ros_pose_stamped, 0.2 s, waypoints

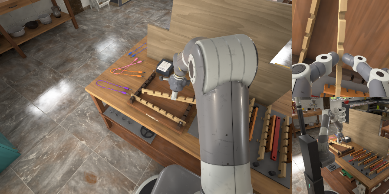R 562 299 161, 7 2 -100, 97 25 7, 4, tips 0 -15 175, 30 97 176, 0 13 178, -30 95 176. Base. Camera 5 193 872, 52 28 -81, 48 -88 0
pose: {position: {x: 0.5623, y: 0.2992, z: 0.1614}, orientation: {x: 0.613, y: 0.790, z: 0.029, w: 0.021}}
gripper: {position: 0.0040}
thumb: {thumb_x: 0.0000, thumb_y: -0.0145, thumb_z: 0.1754}
index: {index_x: 0.0303, index_y: 0.0967, index_z: 0.1758}
middle: {middle_x: 0.0000, middle_y: 0.0128, middle_z: 0.1776}
ring: {ring_x: -0.0303, ring_y: 0.0951, ring_z: 0.1764}
base: {forward: 0.0000, left: 0.0000, turn_left: 0.000}

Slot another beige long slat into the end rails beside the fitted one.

pose: {position: {x: 0.5444, y: 0.3318, z: 0.1611}, orientation: {x: 0.671, y: 0.741, z: 0.027, w: 0.023}}
gripper: {position: 0.0000}
thumb: {thumb_x: 0.0000, thumb_y: -0.0009, thumb_z: 0.1698}
index: {index_x: 0.0303, index_y: 0.0966, index_z: 0.1759}
middle: {middle_x: 0.0000, middle_y: -0.0083, middle_z: 0.1680}
ring: {ring_x: -0.0303, ring_y: 0.0955, ring_z: 0.1762}
base: {forward: 0.0001, left: 0.0000, turn_left: 0.000}
